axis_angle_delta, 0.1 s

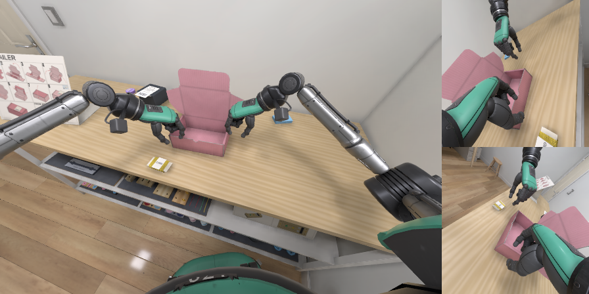R 487 -126 136, 6 6 -100, 36 93 8, 18, tips 15 23 124, 15 70 125, 6 43 75, -10 40 66, -22 39 59. L 488 90 136, 6 -7 -100, -33 94 -9, 18, tips 15 -24 124, 15 -70 125, 6 -43 75, -10 -40 66, -21 -39 59. Base. Head -8 43. Camera 118 -11 486, 66 -11 -74, -14 -99 1

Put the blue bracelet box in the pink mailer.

right position: 1.8 -4.8 -0.4; rotation: -0.19 -0.06 -0.98 9.6; gripper: 3.4; thumb: 0.1 -1.3 0.0; index: 0.0 1.3 0.0; middle: 0.0 0.0 0.0; ring: 0.0 0.0 0.0; little: 0.0 0.0 0.0
left position: 0.0 -0.1 0.0; gripper: 1.8; thumb: 0.0 0.1 0.0; index: 0.0 0.0 0.0; middle: 0.0 0.0 0.0; ring: 0.0 0.0 0.0; little: -0.1 0.0 0.0
base: 0.0 0.0 0.0
head: 0.1 0.0
